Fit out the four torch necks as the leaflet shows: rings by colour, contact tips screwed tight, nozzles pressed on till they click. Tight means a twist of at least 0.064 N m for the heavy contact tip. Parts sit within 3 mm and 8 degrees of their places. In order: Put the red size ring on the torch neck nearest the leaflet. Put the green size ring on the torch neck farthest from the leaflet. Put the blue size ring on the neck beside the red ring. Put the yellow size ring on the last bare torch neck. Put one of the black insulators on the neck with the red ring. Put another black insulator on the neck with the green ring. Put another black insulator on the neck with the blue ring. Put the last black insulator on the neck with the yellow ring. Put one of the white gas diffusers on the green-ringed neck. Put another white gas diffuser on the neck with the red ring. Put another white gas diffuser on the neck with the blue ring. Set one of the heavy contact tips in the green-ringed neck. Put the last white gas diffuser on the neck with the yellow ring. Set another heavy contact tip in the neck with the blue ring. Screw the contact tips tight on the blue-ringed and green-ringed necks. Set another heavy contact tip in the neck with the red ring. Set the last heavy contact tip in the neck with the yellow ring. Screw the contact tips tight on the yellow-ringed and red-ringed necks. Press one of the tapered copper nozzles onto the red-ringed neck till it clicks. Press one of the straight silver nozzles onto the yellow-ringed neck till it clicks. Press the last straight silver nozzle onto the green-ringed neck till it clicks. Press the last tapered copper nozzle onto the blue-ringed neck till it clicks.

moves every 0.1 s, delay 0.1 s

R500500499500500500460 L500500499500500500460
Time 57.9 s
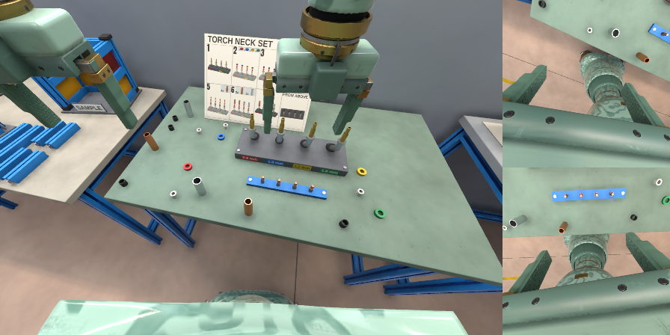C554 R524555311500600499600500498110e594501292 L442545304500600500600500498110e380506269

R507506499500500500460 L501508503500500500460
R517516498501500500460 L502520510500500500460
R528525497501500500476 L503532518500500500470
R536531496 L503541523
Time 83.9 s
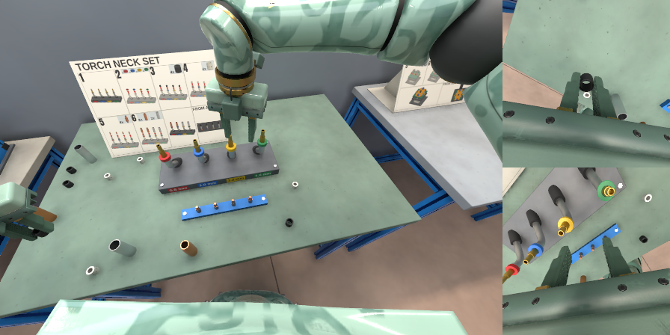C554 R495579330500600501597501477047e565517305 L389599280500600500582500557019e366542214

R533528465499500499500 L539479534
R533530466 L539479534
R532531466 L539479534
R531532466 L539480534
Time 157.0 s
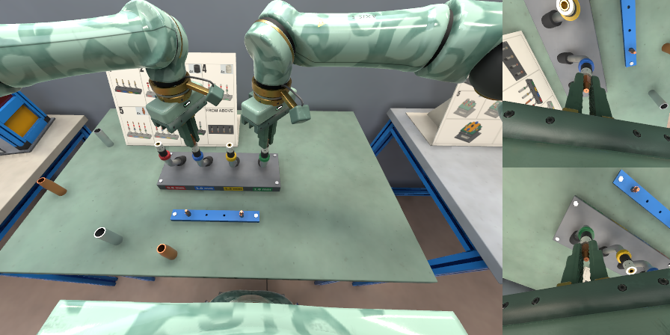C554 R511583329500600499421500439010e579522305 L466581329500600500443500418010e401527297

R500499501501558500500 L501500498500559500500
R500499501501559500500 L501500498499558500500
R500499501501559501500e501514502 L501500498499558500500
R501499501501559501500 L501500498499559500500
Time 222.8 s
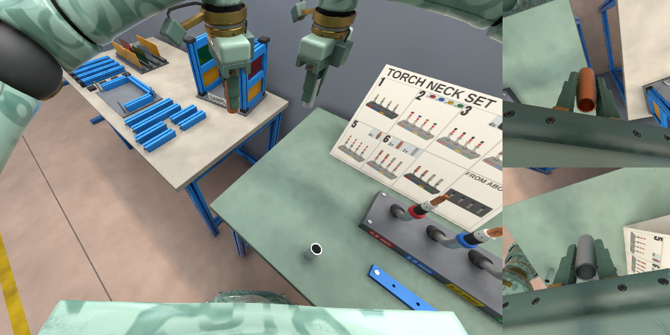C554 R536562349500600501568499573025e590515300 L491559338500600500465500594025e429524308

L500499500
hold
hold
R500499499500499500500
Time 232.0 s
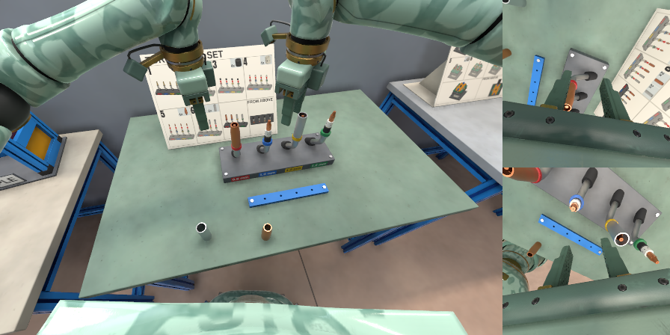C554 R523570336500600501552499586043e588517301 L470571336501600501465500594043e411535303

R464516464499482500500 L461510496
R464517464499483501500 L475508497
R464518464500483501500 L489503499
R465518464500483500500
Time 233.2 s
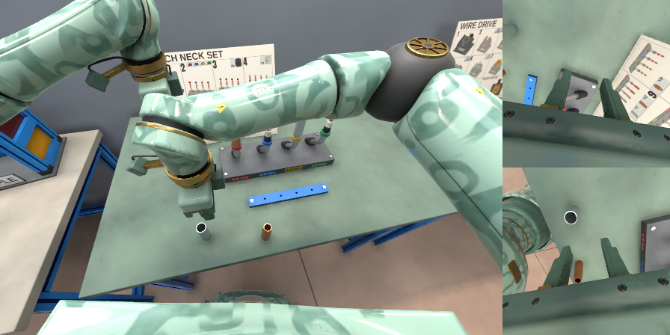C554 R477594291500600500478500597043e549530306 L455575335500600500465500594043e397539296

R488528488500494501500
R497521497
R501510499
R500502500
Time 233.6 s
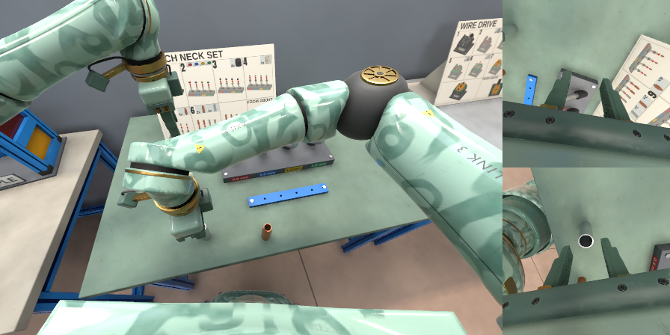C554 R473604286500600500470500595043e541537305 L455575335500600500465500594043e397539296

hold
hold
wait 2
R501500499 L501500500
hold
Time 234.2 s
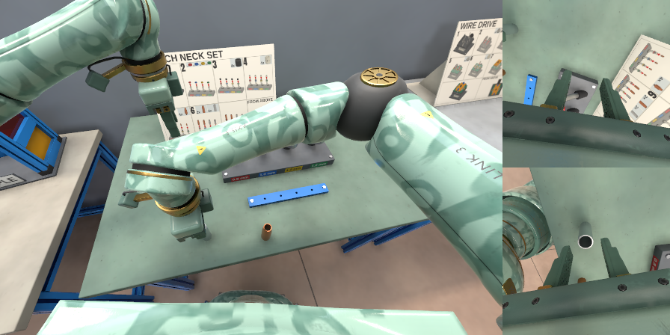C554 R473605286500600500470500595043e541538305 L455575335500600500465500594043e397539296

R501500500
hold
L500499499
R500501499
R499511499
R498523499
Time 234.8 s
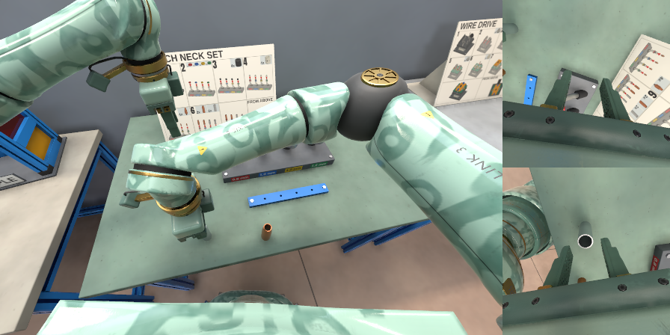C554 R473605286500600500470500595043e542538305 L456575335500600500465500594043e398539296

R498529499
R499529499
R500525499
R500519500
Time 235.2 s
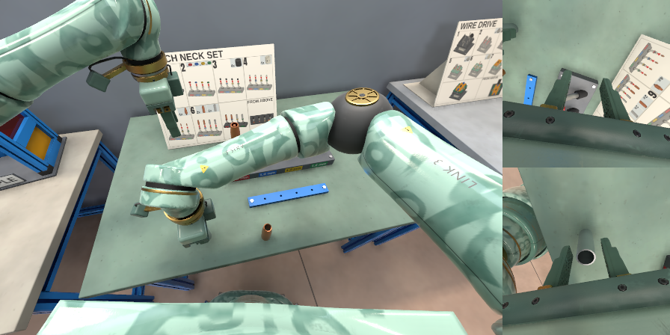C554 R472616285500600500470500595043e540545304 L456575335500600500465500594043e398539296

R500511500
R500505500
hold
hold
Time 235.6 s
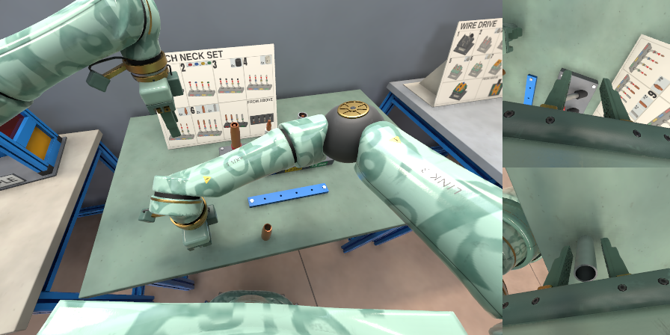C554 R472622285500600500470500595043e540549303 L456575335500600500465500594043e398539296

R500499499500500500494
hold
hold
hold
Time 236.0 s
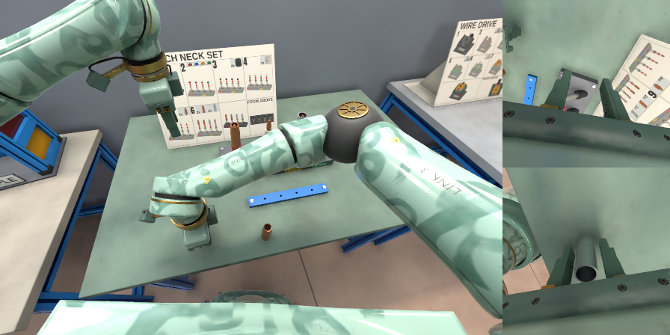C554 R472622285500600500470500595037e540549303 L455575335500600500465500594043e397539296

R501500500500500500463
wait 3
R500499500
R500498500
R500496499
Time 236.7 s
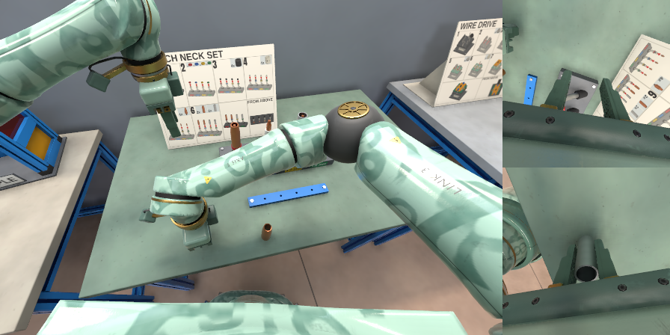C554 R472622285500600500470500595025e540549303 L456575335500600500465500594043e398539296

R500493499
R501489500
R504483503500502500500
R510476507500504500500
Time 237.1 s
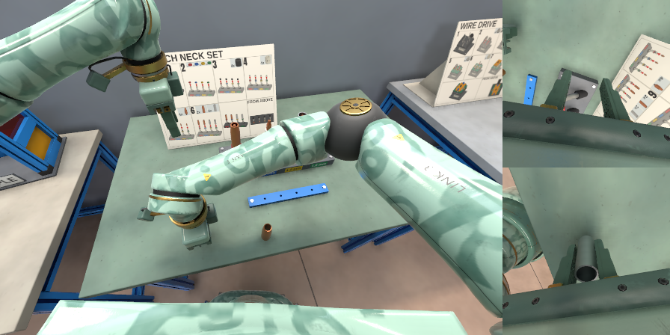C554 R472620286500600500470500595025e540547304 L456575335500600500465500594043e398539296

R521471514500508500500
R531468521500511500500
R537468526500513500500
R539470528500513499500 L501500497500501500500
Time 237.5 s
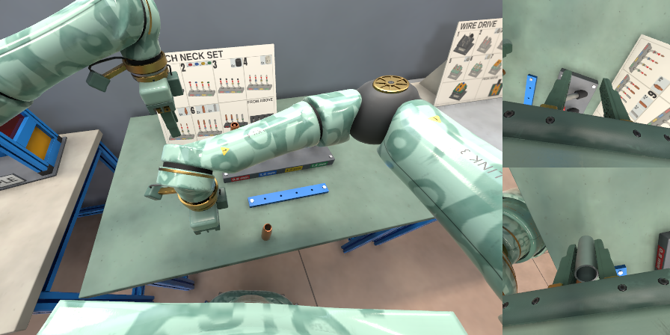C554 R481608292499600500480500598025e550540307 L456575335500600500465500594043e398539296

R539472528500514499500 L505504486500504500500
R539473528499514499500 L509509472500508500500
R540473528500514499500 L515512460500512500500
R541474529500515500500 L521513453499514500500e502512500
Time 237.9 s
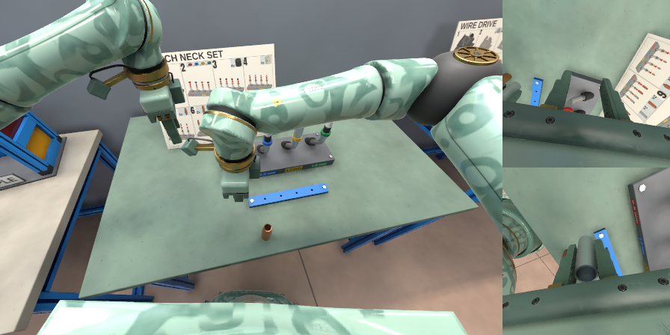C554 R497596304500600500501500600025e569532307 L458577329500600500470500596043e396540295

R541474529500515500500 L526514452499516500500
R541475529500515499500 L529514454499517500500
R540475529500514499500 L533514457500517500500
R540475529500514500500 L537515460500517500500
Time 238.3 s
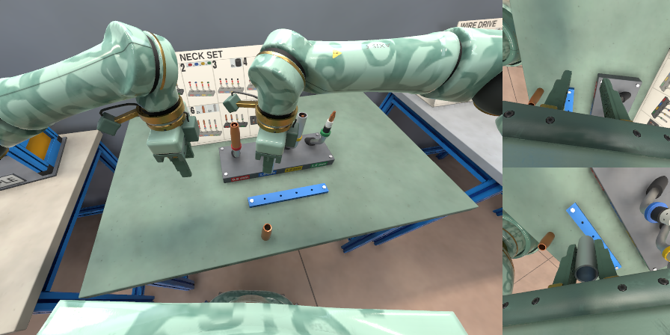C554 R514585316499600500522500597025e585526304 L468583310500600500493500600043e399545296

R541475529500515500500 L541516464499517500500
R541476529500515499500 L544516468499517500500
R541476529500515499500 L546517473499517500500
R540476529500515499500 L548518478500516499500
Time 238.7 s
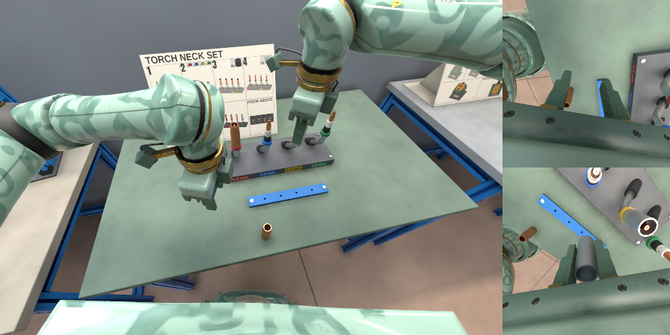C554 R529576328499600500541501591025e597520298 L483589297499600500515500599043e415550304

R540476529501514500500 L549519483500515499500
R539476528501514500500 L547520486500514499500e551526499
R532479523500512499500 L538521490500511499500e539528494
R523484517500509499500 L526519495500508499500e525524492
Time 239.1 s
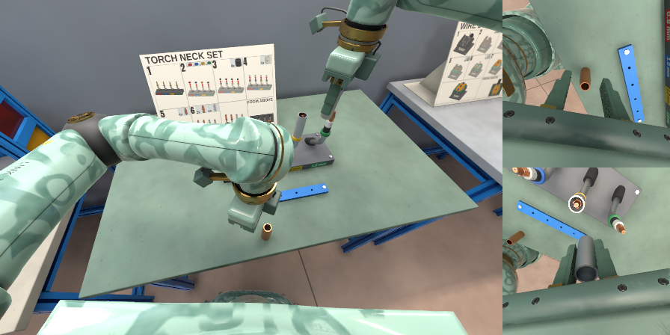C554 R549564342499600500561501579025e602515294 L506598287499600500539500592043e437558306

R511491509 L512512498
R504496503 L504504499
hold
hold
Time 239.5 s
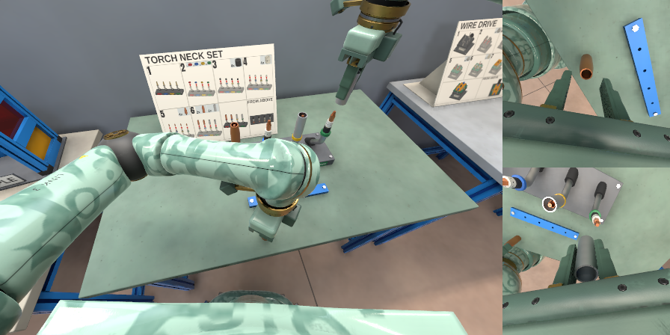C554 R555560347500600500567501574025e602513293 L513603286500600500546501589043e444565304

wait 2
R499500499
R499500498
R499499498
hold
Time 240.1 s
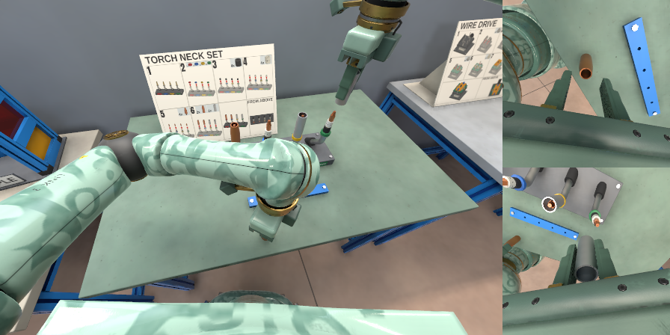C554 R555560347500600500567500574025e603513293 L513603286500600500546500589043e444565304

hold
hold
R502499506 L498512500
R505499512 L498525499
R506500513 L498531499
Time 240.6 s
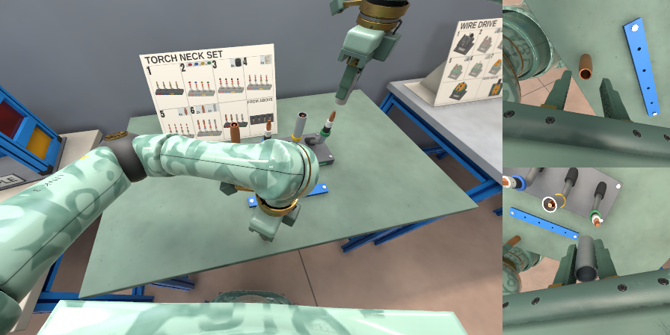C554 R555560348500600500567500574025e602513293 L512605286500600500546500589043e444566304

R505499511 L499529499501501500500
R503499507 L500525499e497524486
L500519499e498520487
L500511500
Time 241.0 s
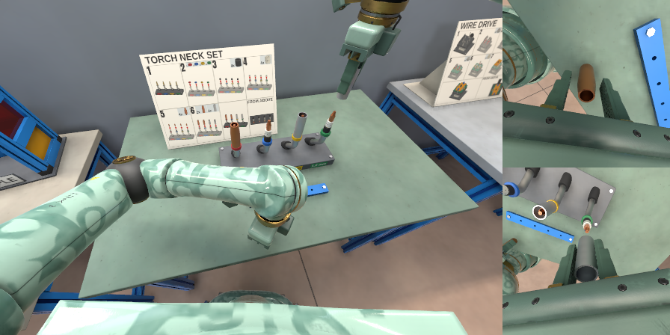C554 R557560352500600500567500574025e600513294 L512618286500600500546500589043e442578298

L500505500
hold
hold
L500499499500500500494
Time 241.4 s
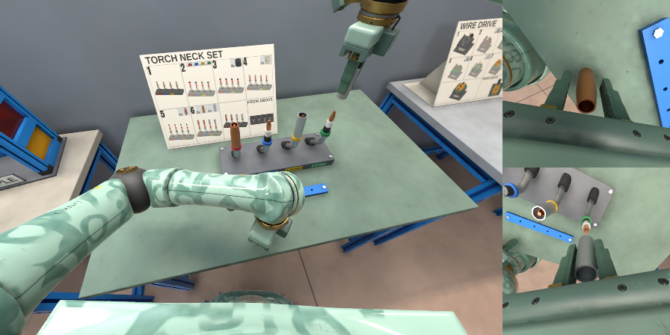C554 R557560353500600500567500574025e600513295 L512621286500600500546500589043e442581296

hold
hold
hold
L499500500500500500463
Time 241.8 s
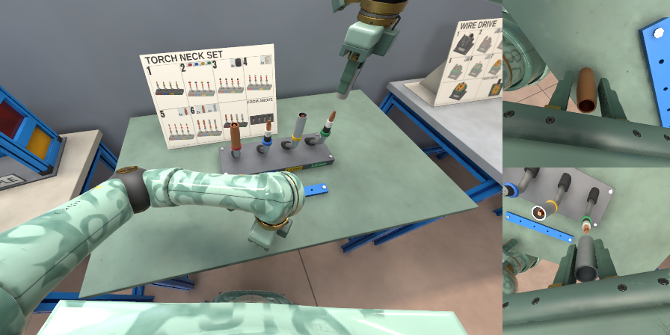C554 R557560353500600500567500574025e600513295 L512621286500600500546500589037e442581296

hold
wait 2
L500499499
L500498499
L500496499
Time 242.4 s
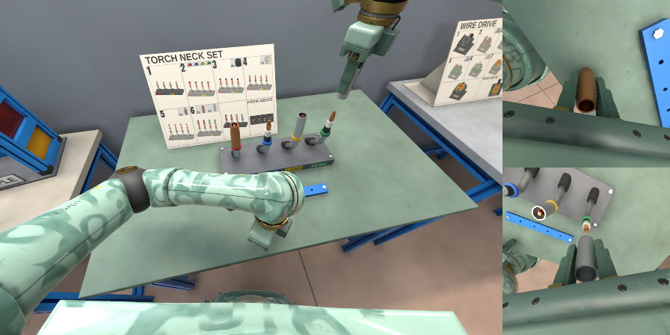C554 R557560353500600500567500574025e600513295 L512621286500600500546500589024e442581296

L500493500
L500489500
L500481502500499500500
L500473506500497500500
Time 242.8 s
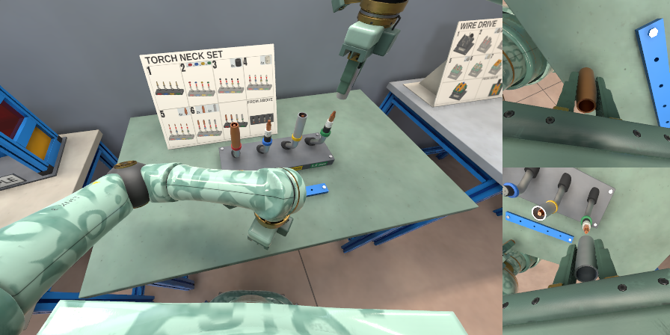C554 R557560353500600500567500574025e600513295 L512617286500600500546500589024e442578297

L501463514500493500500
L502457524500490500500
L502455531500487500500
R500499499 L501457535500485500500e499462512
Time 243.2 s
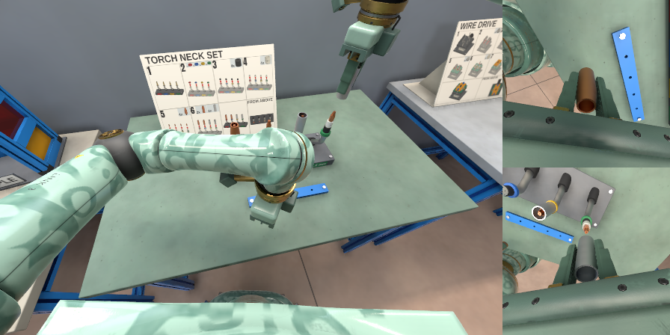C554 R557560353500600500567500574025e600513295 L512601294500600500536500593024e442564304

L501459537500484500500e500465509
L501460539500483500500
L502461540501483500500
L502463541501483500500
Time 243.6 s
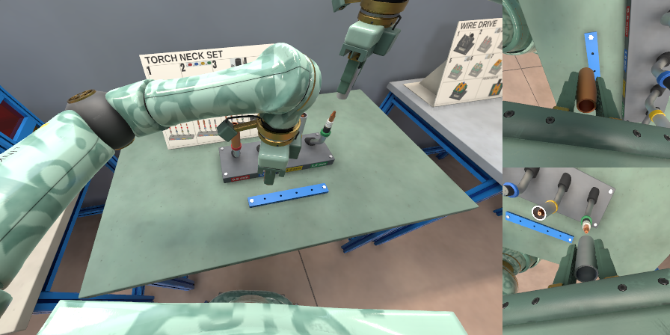C554 R557560352500600500567500574025e600513294 L513584310500600499512501599024e442548309

L502464541501482500500
L501464542501482500500
L501465543501482500500
L501468543501482500500
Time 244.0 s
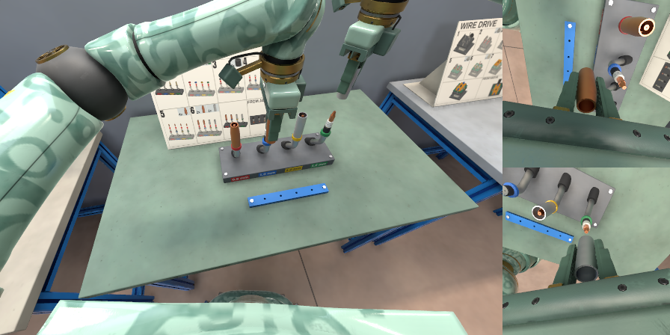C554 R557560352500600500567500574025e600513294 L513568328499600499486501599024e445533309

L501474537502484500500
L500482527502488500500
L500490514
L500497505501498500500
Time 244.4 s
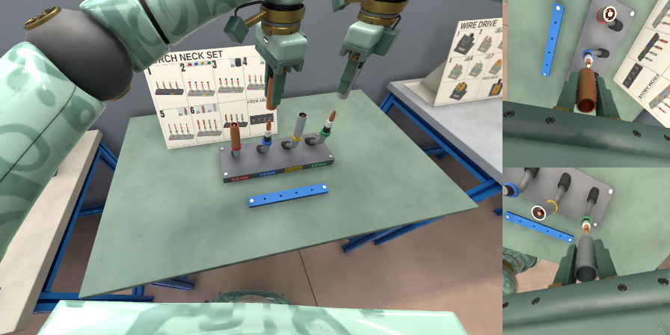C554 R557560352500600500567500574025e600513294 L514559342500600499465500594024e453524308

hold
hold
hold
hold
R500510500 L500511499
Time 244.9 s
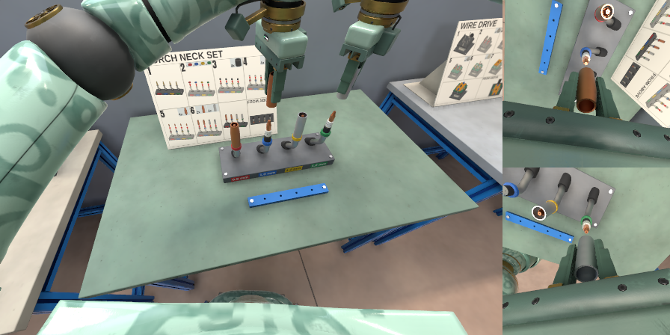C554 R557560352500600500567500574025e600513294 L514559343500600500465500594024e454524308

R500522500 L500523499
R500527500 L500528499
R500526499 L500527499
R500525499 L500525499
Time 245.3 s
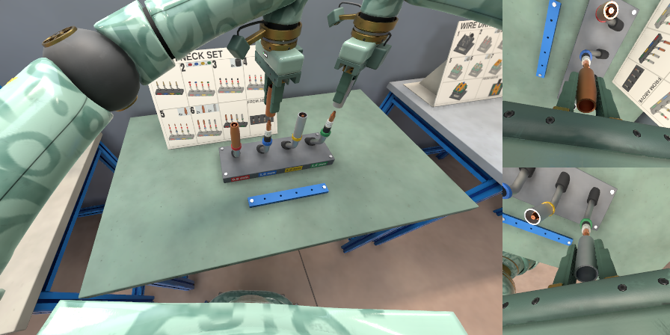C554 R557568353500600500567500574025e601517295 L514567343500600500465500594024e452530308

R500525499 L500524499
R500523500 L500523499
R500520500e501508501 L499521499
R499518499 L499518499
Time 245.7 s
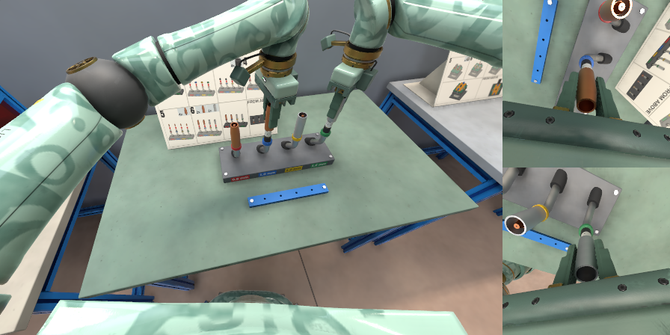C554 R557579353500600500567500574025e602523296 L514578343500600500465500593024e451538309

R499516499 L500516499
R500516500 L501516499
R501516500 L500516500
R501517500 L500517500
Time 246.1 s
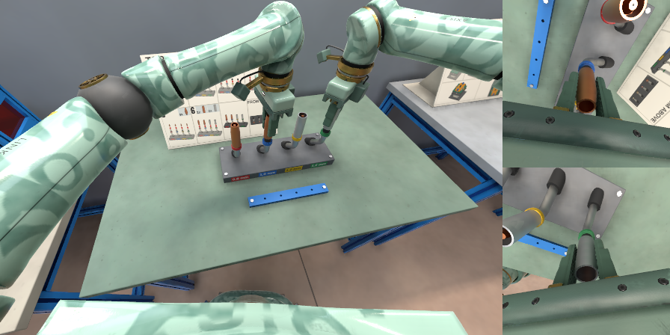C554 R557585353500600500567500574025e602526297 L514584343500600501464499593024e451542309

R501514500 L500513501
R501509500 L500509500
hold
R501503500 L501502500
